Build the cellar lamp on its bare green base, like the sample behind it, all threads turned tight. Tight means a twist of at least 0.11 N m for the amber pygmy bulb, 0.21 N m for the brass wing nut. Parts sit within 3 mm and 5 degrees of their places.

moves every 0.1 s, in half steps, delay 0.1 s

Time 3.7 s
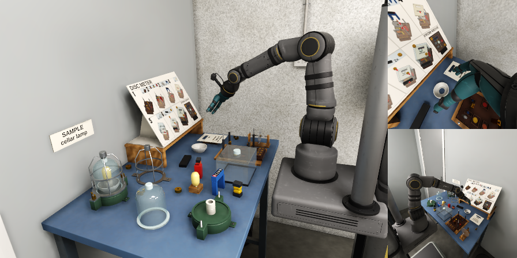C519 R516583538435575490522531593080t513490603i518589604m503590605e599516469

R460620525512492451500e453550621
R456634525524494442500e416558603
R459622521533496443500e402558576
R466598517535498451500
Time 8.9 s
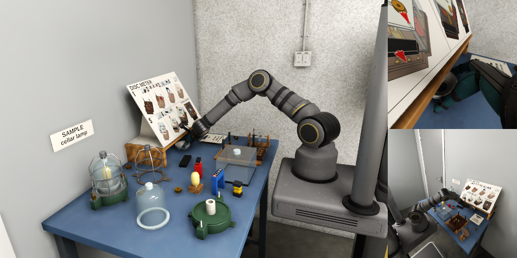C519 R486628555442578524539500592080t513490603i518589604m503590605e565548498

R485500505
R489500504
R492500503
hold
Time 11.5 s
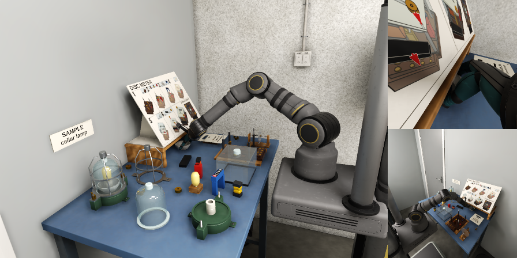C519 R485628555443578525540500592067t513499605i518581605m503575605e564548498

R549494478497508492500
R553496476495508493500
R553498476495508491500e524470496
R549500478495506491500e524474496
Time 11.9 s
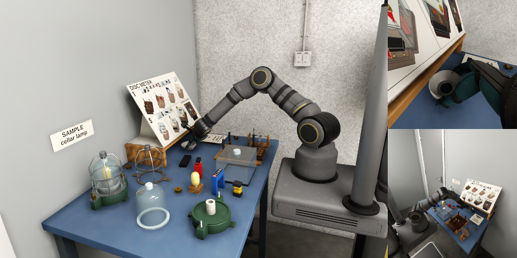C519 R494628551447581526544500590067t513499605i518581605m503575605e568543497

R544500480e520478497
R529500487498504494500
R516500492499502496500
hold
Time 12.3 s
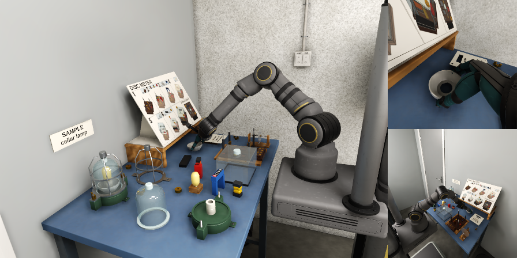C519 R499628549450583526546500589067t513499605i518581605m503575605e570540496

hold
hold
Rt501505500i499496500
Rt500502500i500499500m500499500
Rt500499500i500501500m500501500
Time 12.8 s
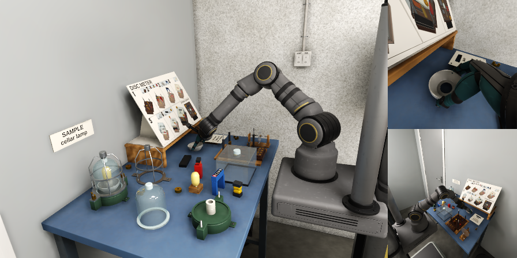C519 R500628548450583525546500589067t513498604i518581605m503575605e570540496

Rt500499500i500501500m500502500
Rt500498500i500502500m500503500
Rt500498500i500503500m500503500
Rt500495500i500505500m500507500
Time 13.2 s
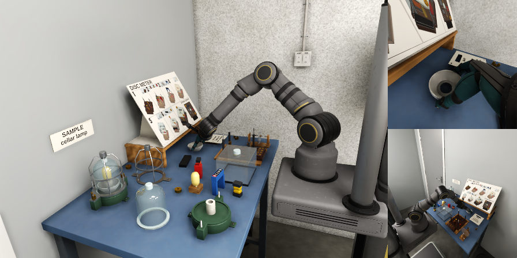C519 R500628548450583525546500589072t513496604i518584605m503578605e570540496

Rt500493499i500505499m500512500
Rt500495499
hold
hold
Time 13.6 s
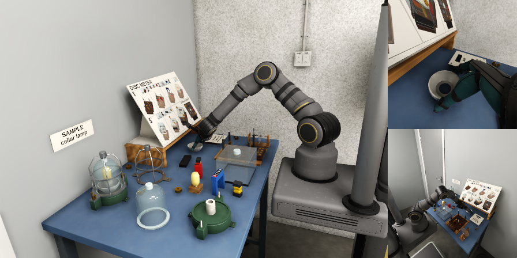C519 R500628548450583525545500589080t513490603i518589604m503589605e570540496

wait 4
R498498501498496494500
R497498503493492488500
R495496504491486480500
R493494505488484472500
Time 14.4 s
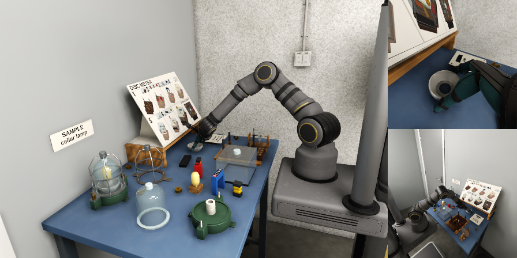C519 R499628548453585523543500590080t513490603i518589604m503589605e570540497

R491494505487480469500
R491494505486480467500
R493496505488482472500
R495496504492486477500
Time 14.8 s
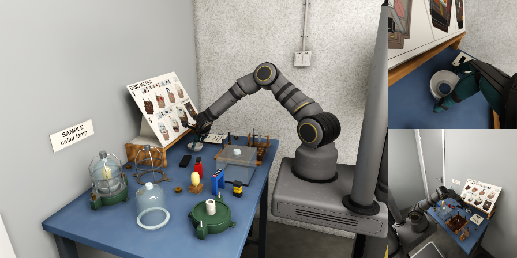C519 R498627549466593512534500594080t513490603i518589604m503589605e570542498

R497498503495492485500
R498498501497496492500
hold
hold
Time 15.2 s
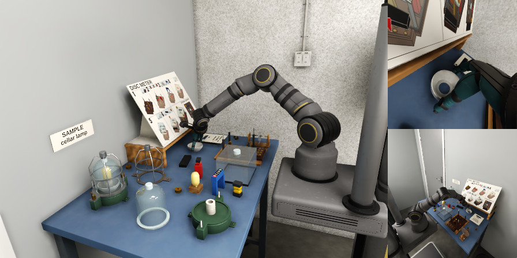C519 R498627549474596508529500596080t513490603i518589604m503589605e569543498

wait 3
Rt500504501i500497501m500499500
Rt500509501i500491501m500495500
hold
Rt500506500i500494500m500495500
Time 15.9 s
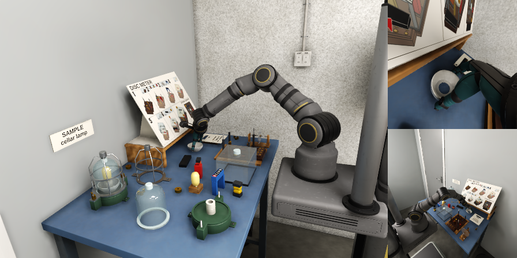C519 R498627549474596508529500596074t513497604i518582605m503586605e569543498

Rt500500501i499500500m500495500
Rm500495500
Rm500495500
Rt500498499i500499500m500495500
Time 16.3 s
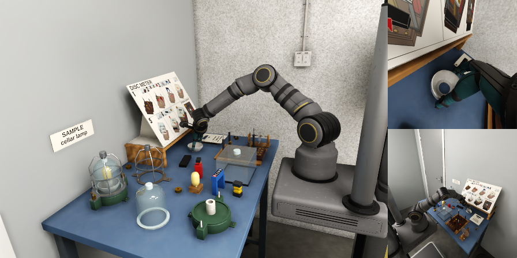C519 R498627549474596508529500596073t513496605i517582605m503581605e569543498

Rt500501500i501498500m500499500
Rt500505501i500495501
Rt500511502i500493501m500499500
Rt500511502m500498500
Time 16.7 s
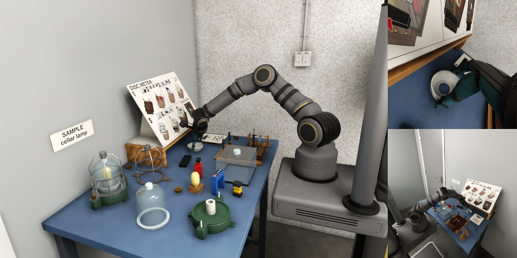C519 R498627549474596508529500596070t513497605i517580605m503580605e569543498

Ri500493501m500496500
Rt500510501
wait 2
R509480495
R516458486500498500500
